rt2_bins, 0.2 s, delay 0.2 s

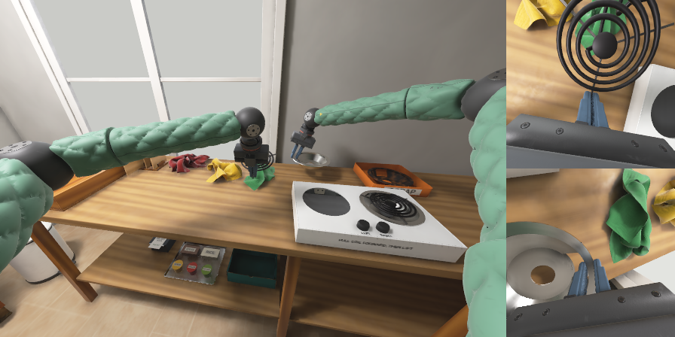R 871 -467 114, 14 28 -95, 42 85 31, 14. L 677 -185 158, 27 -13 -95, -43 -90 0, 2. Base. Camera 151 -31 463, 85 -25 -46, -28 -96 0

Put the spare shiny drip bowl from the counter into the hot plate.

0 119 129 134 129 128 99 255 128 128 128 128 128 128 255 128 128 128
